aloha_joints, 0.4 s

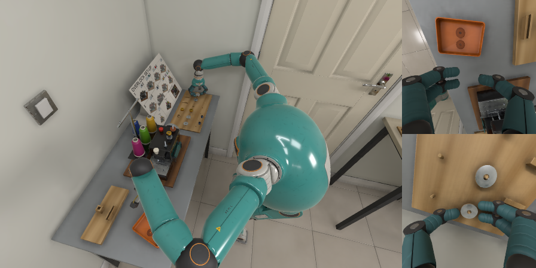R joints 82 90 -69 82 97 -73 -17, 519 -500 16, 0 -1 -100, 87 49 0, 30, tips 0 -24 129, 12 23 131, -12 23 131. L joints 95 101 -62 119 -79 85 32, 436 354 142, 2 0 -100, 98 -19 2, 30, tips 0 24 129, 12 -23 130, -12 -23 130. Torso joints 368. Base. Camera 179 618 918, 17 -64 -75, -95 -30 4
[1.650, 1.761, -1.087, 2.078, -1.377, 1.483, 0.556, 0.24, 0.000, 0.024, 0.129, 0.012, -0.023, 0.130, -0.012, -0.023, 0.130, 1.429, 1.571, -1.198, 1.424, 1.686, -1.271, -0.303, 0.24, 0.000, -0.024, 0.129, 0.012, 0.023, 0.131, -0.012, 0.023, 0.131, 0.368, 0.000, 0.000, 0.000]

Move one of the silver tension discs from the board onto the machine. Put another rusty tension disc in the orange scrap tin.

[1.813, 1.511, -1.008, 2.053, -1.337, 1.687, 0.832, 0.24, 0.000, 0.024, 0.129, 0.012, -0.023, 0.130, -0.012, -0.023, 0.130, 1.429, 1.571, -1.198, 1.424, 1.687, -1.271, -0.303, 0.23, 0.000, -0.024, 0.129, 0.012, 0.023, 0.131, -0.012, 0.023, 0.131, 0.368, 0.000, 0.000, 0.000]
